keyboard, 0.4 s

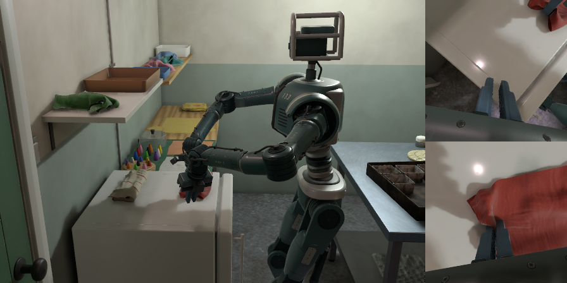R -81 757 1584, 0 100 -3, 10 3 99, 4. L -77 660 1333, -18 91 36, 90 0 44, 11. Base. Camera 773, 0 32 95, 100 0 0

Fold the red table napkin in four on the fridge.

R> r25 w7 k6 j1 x4
